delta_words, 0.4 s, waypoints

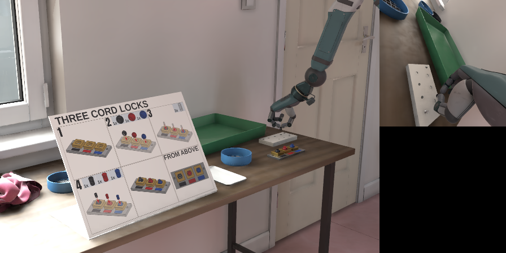R 338 519 1863, 2 99 17, -97 -2 25, 0, tips 18 34 106, 19 53 108, 6 43 71. Base. Camera 563, 0 27 96, 100 0 0

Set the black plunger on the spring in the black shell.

R left 23 up 34 near 95 tipnear 2 ccw 10 tipright 4t499501499i500498499m500500500 B500500500
